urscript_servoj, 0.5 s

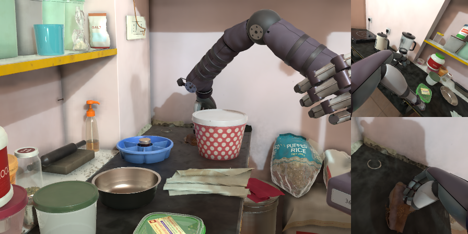R joints 47 33 -40 82 -12 35 86, 136 -864 47, 24 -4 -97, -81 -56 -17, 1, tips 15 34 140, 21 51 141, 4 50 141, -12 51 136, -28 53 121. L joints -76 -1 -60 111 35 20 5, 564 49 365, 13 -83 -54, -99 -12 -4, 114, tips 15 24 137, 21 -109 141, 4 -109 141, -13 -110 136, -28 -111 118. Torso joints 464. Camera 995 347 439, -52 -82 -23, -85 53 0
servoj([0.8178, 0.5804, -0.6897, 1.4284, -0.2171, 0.6052, 1.5026]) # right
rq_move(252) # right
set_thumb([0.015, 0.034, 0.140]) # right
set_index([0.021, 0.051, 0.141]) # right
set_middle([0.004, 0.050, 0.141]) # right
set_ring([-0.012, 0.051, 0.136]) # right
set_little([-0.028, 0.053, 0.121]) # right
servoj([-1.3327, -0.0214, -1.0531, 1.9359, 0.6195, 0.3476, 0.0868]) # left
rq_move(0) # left
set_thumb([0.015, 0.024, 0.137]) # left
set_index([0.021, -0.109, 0.141]) # left
set_middle([0.004, -0.109, 0.141]) # left
set_ring([-0.013, -0.110, 0.136]) # left
set_little([-0.028, -0.111, 0.118]) # left
set_torso([0.464])

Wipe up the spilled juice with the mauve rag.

servoj([0.8364, 0.6306, -0.6808, 1.4245, -0.2021, 0.5646, 1.5131]) # right
rq_move(255) # right
set_thumb([0.019, 0.072, 0.123]) # right
set_index([0.019, 0.029, 0.131]) # right
set_middle([0.004, 0.038, 0.135]) # right
set_ring([-0.012, 0.046, 0.136]) # right
set_little([-0.028, 0.049, 0.121]) # right
servoj([-1.3327, -0.0212, -1.0534, 1.9358, 0.6204, 0.3478, 0.0859]) # left
